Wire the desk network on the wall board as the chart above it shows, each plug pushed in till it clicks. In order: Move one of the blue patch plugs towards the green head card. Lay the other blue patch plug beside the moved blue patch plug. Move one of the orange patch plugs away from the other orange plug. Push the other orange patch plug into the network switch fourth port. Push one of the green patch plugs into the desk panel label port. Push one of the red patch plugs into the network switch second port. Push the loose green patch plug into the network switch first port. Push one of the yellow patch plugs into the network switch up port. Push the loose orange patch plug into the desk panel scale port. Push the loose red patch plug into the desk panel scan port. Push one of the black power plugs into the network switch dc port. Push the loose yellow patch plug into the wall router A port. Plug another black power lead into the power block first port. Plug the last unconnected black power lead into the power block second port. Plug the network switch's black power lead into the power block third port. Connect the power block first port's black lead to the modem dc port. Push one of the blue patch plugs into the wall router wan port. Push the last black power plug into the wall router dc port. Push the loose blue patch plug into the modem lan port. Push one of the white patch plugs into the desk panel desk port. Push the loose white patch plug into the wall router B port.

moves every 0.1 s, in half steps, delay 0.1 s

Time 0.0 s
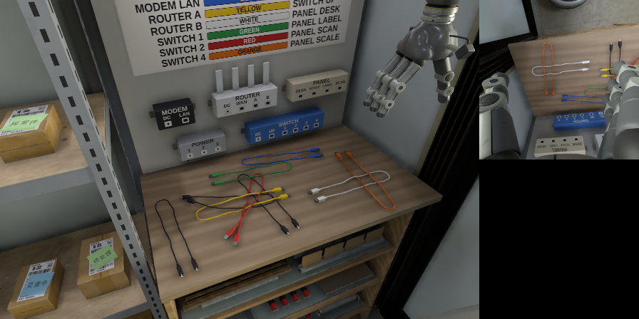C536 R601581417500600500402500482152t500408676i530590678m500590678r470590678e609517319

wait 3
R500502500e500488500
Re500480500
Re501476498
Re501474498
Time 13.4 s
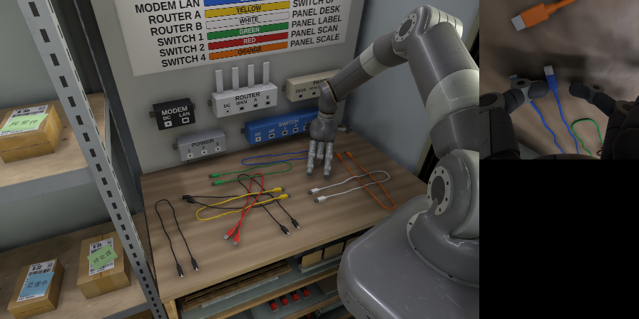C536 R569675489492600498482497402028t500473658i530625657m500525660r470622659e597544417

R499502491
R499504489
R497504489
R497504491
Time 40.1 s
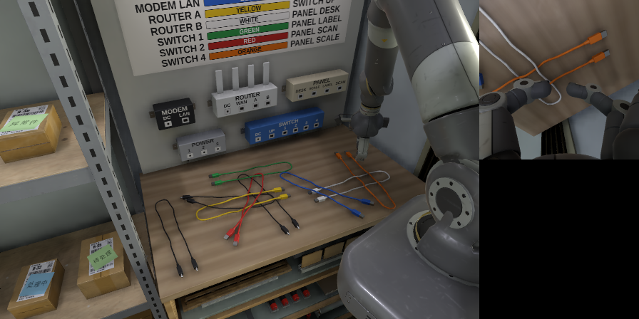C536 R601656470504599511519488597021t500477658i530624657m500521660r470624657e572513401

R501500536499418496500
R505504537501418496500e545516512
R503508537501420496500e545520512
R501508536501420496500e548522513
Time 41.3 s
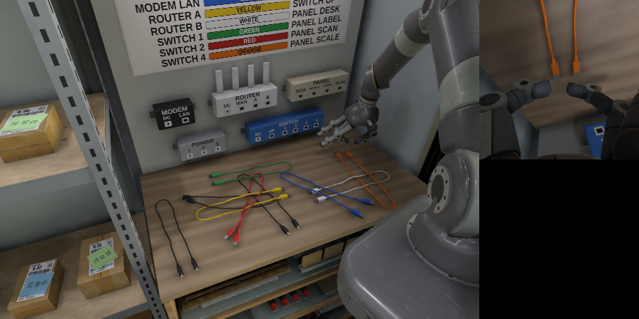C536 R602661494490599512401491490021t500477658i530624657m500521660r470624657e604530409

R498502506502486501500
R499500502
hold
hold
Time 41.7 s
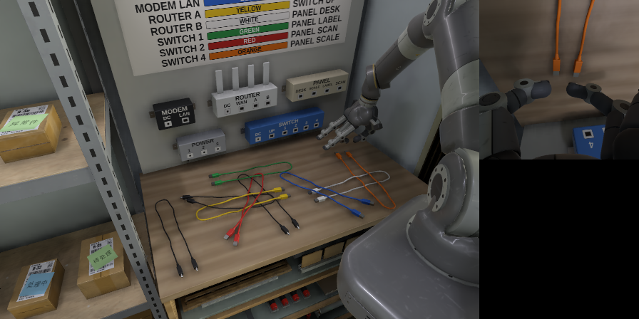C536 R602662495488599511403491475021t500477658i530624657m500521660r470624657e606533410

R500512494
R501528490
R502546486
R502558486500498500500
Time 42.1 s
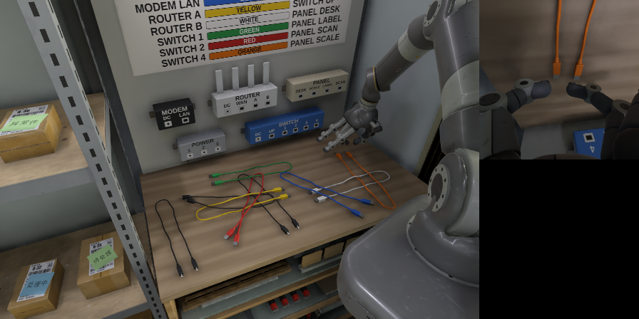C536 R603665494488599511403491476021t500477658i530624657m500521660r470624657e607534410

R499552489
R499538496
R500522500
R500512500
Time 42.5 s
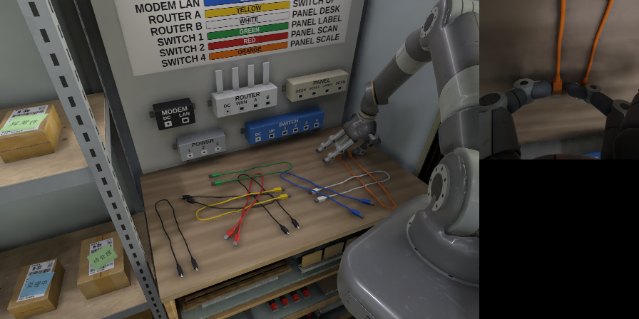C536 R603676492488599511404491475021t500477658i530624657m500521660r470624657e608540413

R498508499m500501501
hold
R499506497m500502502
hold
Rm500503503
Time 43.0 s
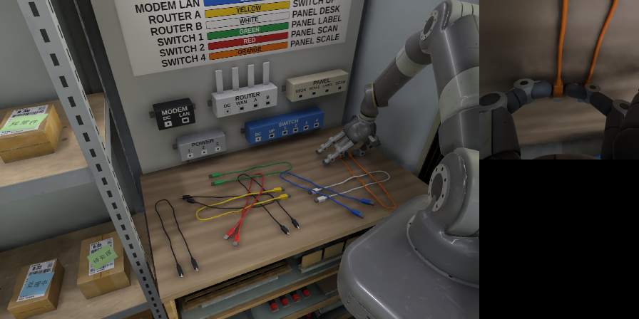C536 R603677492488599511404491475019t500477658i530624657m500520659r470624657e609541413

hold
Rt500501500
Rt500505500m500497502
Rm500496501
R498506499501500498500t500505500
Rt500504500m500496501
